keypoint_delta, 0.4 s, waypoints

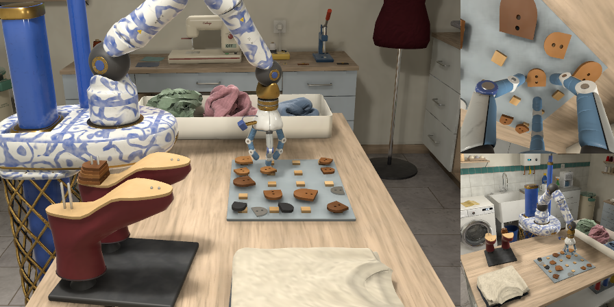R 96 575 1471, -1 100 0, -7 0 100, 47, tips 0 -32 147, 28 16 147, -27 16 147. Base. Camera 637, -1 36 93, 100 2 0

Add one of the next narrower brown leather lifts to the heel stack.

R500530499504501495502501504t500500500i500500500m500500500 B500500500
